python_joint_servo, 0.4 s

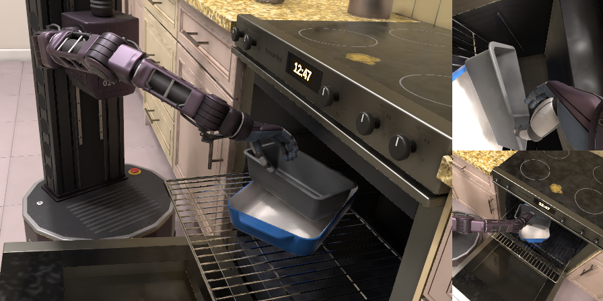R joints 104 5 -139 44 -156 -33 -125, 704 54 162, 60 23 -77, -6 97 25, 41, tips 13 12 104, 18 66 105, 3 67 105, -11 67 102, -23 69 91. Torso joints 293. Camera 1269 -696 638, -63 64 -44, 68 73 8
arm.servo_j([1.817, 0.086, -2.423, 0.774, -2.715, -0.581, -2.175])
arm.gripper.move(0.041)
arm.move_thumb(0.013, 0.012, 0.104)
arm.move_index(0.018, 0.066, 0.105)
arm.move_middle(0.003, 0.067, 0.105)
arm.move_ring(-0.011, 0.067, 0.102)
arm.move_little(-0.023, 0.069, 0.091)
torso.move(0.293)

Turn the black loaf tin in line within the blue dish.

arm.servo_j([1.756, 0.079, -2.402, 0.748, -2.713, -0.565, -2.218])
arm.gripper.move(0.031)
arm.move_thumb(0.013, 0.017, 0.104)
arm.move_index(0.018, 0.061, 0.105)
arm.move_middle(0.003, 0.060, 0.105)
arm.move_ring(-0.011, 0.061, 0.102)
arm.move_little(-0.023, 0.061, 0.091)
